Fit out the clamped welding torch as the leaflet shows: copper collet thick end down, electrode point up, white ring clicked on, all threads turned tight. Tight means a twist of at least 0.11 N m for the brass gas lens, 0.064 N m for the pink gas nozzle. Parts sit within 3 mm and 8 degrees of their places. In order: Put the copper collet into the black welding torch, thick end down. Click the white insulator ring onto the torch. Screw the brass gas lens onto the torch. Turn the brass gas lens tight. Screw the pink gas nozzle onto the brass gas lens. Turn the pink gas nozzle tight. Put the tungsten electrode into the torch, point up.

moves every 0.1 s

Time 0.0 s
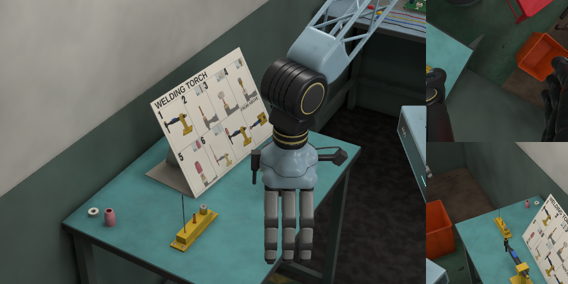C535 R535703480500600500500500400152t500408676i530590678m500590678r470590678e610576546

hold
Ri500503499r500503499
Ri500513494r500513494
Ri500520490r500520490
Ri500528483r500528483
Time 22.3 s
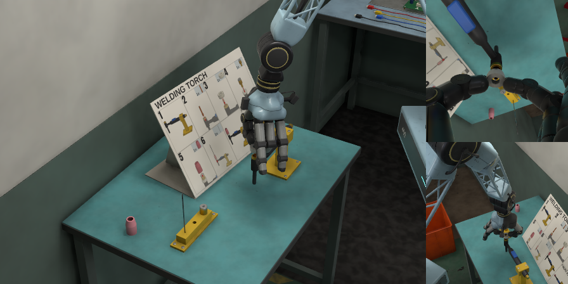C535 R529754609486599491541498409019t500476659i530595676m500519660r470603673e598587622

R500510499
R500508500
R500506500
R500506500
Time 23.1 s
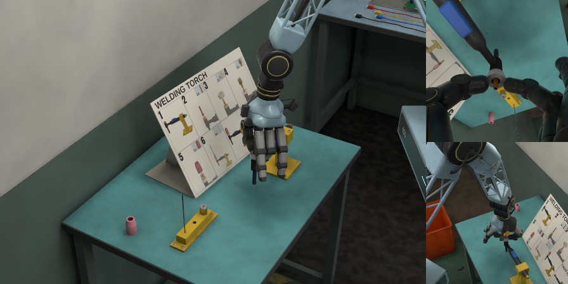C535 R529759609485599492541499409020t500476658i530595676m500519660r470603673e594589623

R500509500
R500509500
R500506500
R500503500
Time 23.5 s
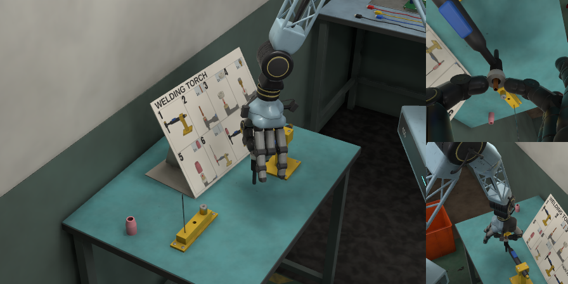C535 R529759609485599492541499409020t500476657i530595676m500520659r470603673e594589622

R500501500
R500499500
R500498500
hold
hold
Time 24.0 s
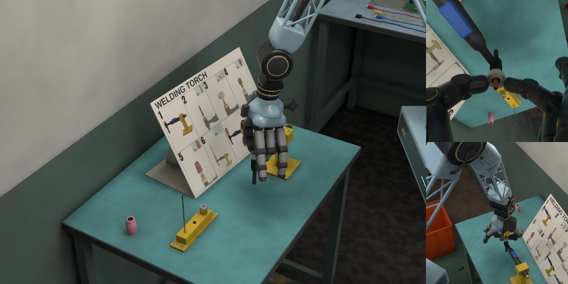C535 R529759609486599492541498409019t500476659i530595676m500519660r470603673e594589623

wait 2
R500500500500499500500t500505498m500493497r500503498
R500500500500498500500t500499500m500499500r500501500
Rm500501500
hold
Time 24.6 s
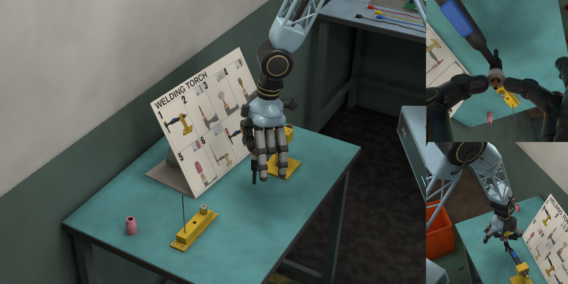C535 R529759609486599491543498410020t500476659i530595676m500519661r470603674e594589623

R500500500t500498500m500502500
Ri500502499m500503500
Rt500495500i500508496m500506500r500506497
Rt500493500i500519490m500508500r500513491
Ri500520488m500507500
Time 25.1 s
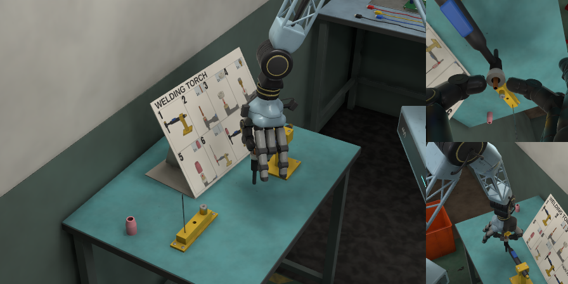C535 R529759609486599491543498410027t500473659i530599674m500523661r470607671e595589623

Ri500518488r500506495
Rt500498499i500512491r500511491
Ri500508493r500511491
Rt500503500i500505496m500499500r500512490
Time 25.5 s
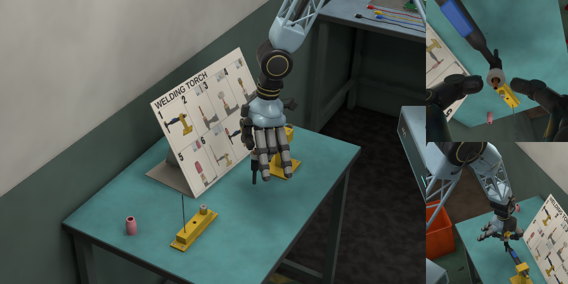C535 R529759609486599491543498410037t500468658i530621660m500529661r470614666e595589623

R500498500t500503500m500498499
R500495500t500505499i500498501m500494497r500503497
R500491500t500501500i500499500m500498499r500504496
R500487500t500501499i500499500m500497499r500503497
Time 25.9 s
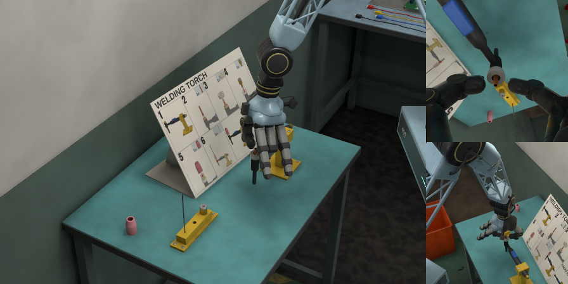C535 R529757609486599491543498410031t500472657i530622659m500526659r470620661e596588623

R499485499t500498501i500503498m500501502r500505495
R498486499t500499500m500500501
R491492495t500500501m500501501r500503497
R484502491t500501500
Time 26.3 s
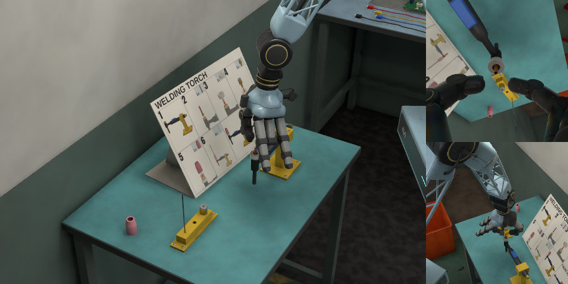C535 R527751608485599491543499410031t500471658i530625657m500526660r470619662e600586622

R478512486500499499500r500503497
R473518483501499497500r500506494
R469525479502498495500
R466531476502497494500r500507494
